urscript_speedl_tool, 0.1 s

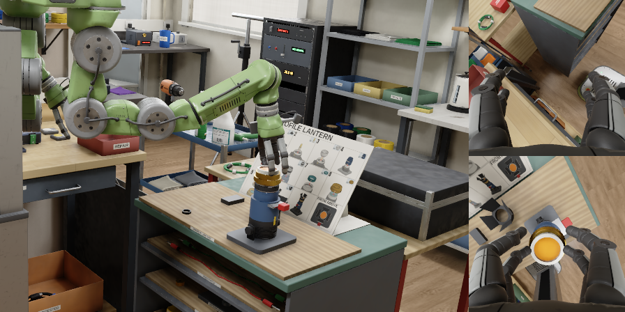R 152 508 1670, 22 98 4, 19 0 -98, 61, tips 18 -39 147, 18 38 147, -18 35 146, -18 -35 146. L -485 543 2107, 63 77 7, -16 22 -96, 126, tips 18 74 147, 18 -74 147, -18 -74 147, -18 74 147. Base. Camera 744, 2 28 96, 100 -8 0

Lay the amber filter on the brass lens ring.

speedl(in_tool([0.000, 0.000, 0.000, 0.00, 0.00, 0.00]), a=5) # right
rq_move(104) # right
set_thumb([0.000, 0.000, 0.000]) # right
set_index([0.000, 0.000, 0.000]) # right
set_middle([0.000, 0.012, 0.008]) # right
set_ring([0.000, -0.024, 0.000]) # right
speedl(in_tool([0.000, 0.000, 0.000, 0.00, 0.00, 0.00]), a=5) # left
rq_move(0) # left
set_thumb([0.000, 0.000, 0.000]) # left
set_index([0.000, 0.000, 0.000]) # left
set_middle([0.000, 0.000, 0.000]) # left
set_ring([0.000, 0.000, 0.000]) # left
set_base([0.000, 0.000, 0.00])
